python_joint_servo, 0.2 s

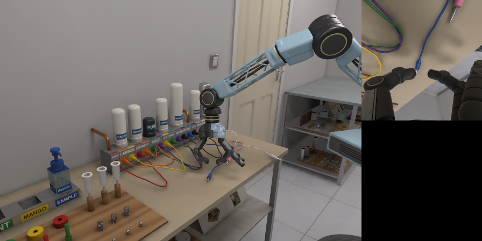R joints -90 50 -32 86 43 60 158, 270 725 861, -20 4 -98, -44 -90 6, 26, tips 0 -26 157, 30 123 159, 0 23 160, -30 122 159. Torso joints 450. Base. Camera -698 1157 1415, 91 -27 -33, -29 -96 0
arm.servo_j([-1.571, 0.881, -0.563, 1.494, 0.746, 1.043, 2.764])
arm.gripper.move(0.026)
arm.move_thumb(0.000, -0.026, 0.157)
arm.move_index(0.030, 0.123, 0.159)
arm.move_middle(0.000, 0.023, 0.160)
arm.move_ring(-0.030, 0.122, 0.159)
torso.move(0.450)
base.move(0.000, 0.000, 0.000)

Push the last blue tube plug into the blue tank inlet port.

arm.servo_j([-1.598, 0.909, -0.579, 1.505, 0.820, 0.997, 2.865])
arm.move_thumb(0.000, -0.026, 0.158)
arm.move_index(0.030, 0.125, 0.157)
arm.move_ring(-0.030, 0.126, 0.155)
torso.move(0.451)
